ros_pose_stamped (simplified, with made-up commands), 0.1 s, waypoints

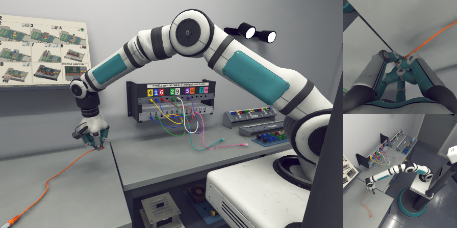R 575 439 975, 12 -10 -99, 99 6 11, 7, tips 0 -2 139, -14 5 115, 6 11 139, -7 18 142, 20 7 90. Base. Camera -139 449 1308, 88 -40 -27, -41 -91 2
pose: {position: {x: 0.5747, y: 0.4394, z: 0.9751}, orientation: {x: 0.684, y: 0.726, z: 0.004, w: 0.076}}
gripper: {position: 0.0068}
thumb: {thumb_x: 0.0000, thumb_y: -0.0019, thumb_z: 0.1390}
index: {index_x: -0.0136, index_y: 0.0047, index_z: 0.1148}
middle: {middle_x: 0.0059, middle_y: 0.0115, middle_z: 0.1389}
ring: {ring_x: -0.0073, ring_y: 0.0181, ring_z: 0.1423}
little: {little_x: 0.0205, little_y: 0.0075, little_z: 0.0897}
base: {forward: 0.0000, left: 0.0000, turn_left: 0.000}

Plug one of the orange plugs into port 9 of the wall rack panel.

pose: {position: {x: 0.5574, y: 0.4253, z: 1.0851}, orientation: {x: 0.582, y: 0.806, z: 0.080, w: 0.067}}
gripper: {position: 0.0000}
thumb: {thumb_x: 0.0000, thumb_y: 0.0152, thumb_z: 0.1224}
index: {index_x: -0.0179, index_y: 0.0060, index_z: 0.1076}
middle: {middle_x: 0.0017, middle_y: 0.0001, middle_z: 0.1310}
ring: {ring_x: -0.0075, ring_y: 0.0042, ring_z: 0.1370}
little: {little_x: 0.0196, little_y: 0.0069, little_z: 0.0933}
base: {forward: 0.0002, left: 0.0000, turn_left: 0.000}
